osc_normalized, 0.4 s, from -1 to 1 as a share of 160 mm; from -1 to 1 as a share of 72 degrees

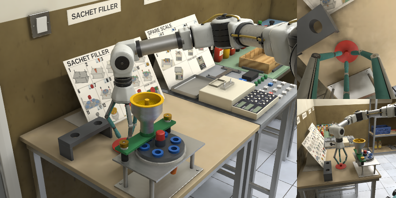R 551 -422 50, -1 0 -100, -100 -2 1, 35, tips 0 -24 199, 21 12 200, -21 12 199. Base. Camera 262 724 776, 16 -88 -44, -98 -17 -1

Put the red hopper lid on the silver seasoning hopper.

[-0.002, -0.003, -0.036, 0.000, 0.000, 0.000, 0.60, 0.000, 0.000, 0.000, 0.000, 0.000, 0.000, 0.000, 0.000, 0.000, 0.000, 0.000, 0.000]
